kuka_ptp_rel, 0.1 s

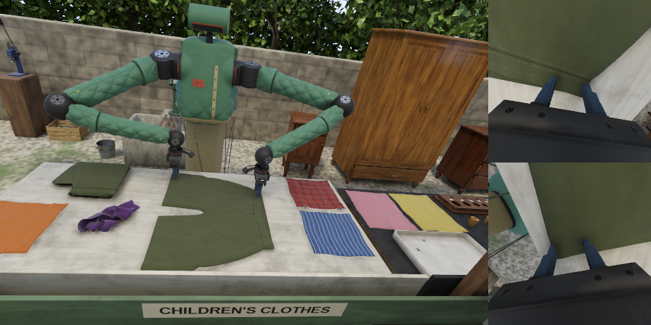R joints 68 47 -109 137 53 -79 6, 415 -126 821, 0 0 -100, 100 0 0, 49. L joints 82 63 -118 126 65 -65 -20, 537 303 823, 0 0 -100, -100 0 0, 49. Torso joints 764. Base. Camera 1568 56 1565, -86 13 -48, 8 99 12

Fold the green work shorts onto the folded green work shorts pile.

L: PTP_REL {A1 -0.08, A2 -0.02, A3 -0.02, A4 -0.02, A5 -0.10, A6 0.05, A7 0.05}
